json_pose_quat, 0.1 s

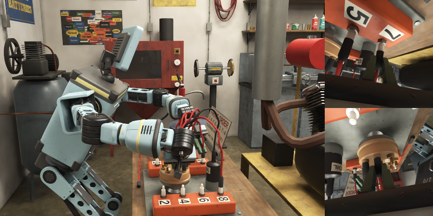R 493 -463 945, -11 71 -70, -99 -16 -1, 14. L 606 -240 919, 34 -63 -70, 87 48 -1, 15. Base. Camera 507 -1519 1407, -6 97 -22, 100 6 -1
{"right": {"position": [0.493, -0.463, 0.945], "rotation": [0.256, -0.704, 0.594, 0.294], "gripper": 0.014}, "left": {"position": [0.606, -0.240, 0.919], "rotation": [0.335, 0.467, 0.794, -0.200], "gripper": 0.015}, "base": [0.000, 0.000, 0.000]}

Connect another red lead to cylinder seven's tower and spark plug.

{"right": {"position": [0.493, -0.463, 0.922], "rotation": [0.247, -0.704, 0.597, 0.296], "gripper": 0.000}, "left": {"position": [0.607, -0.240, 0.894], "rotation": [0.326, 0.467, 0.798, -0.198], "gripper": 0.000}}
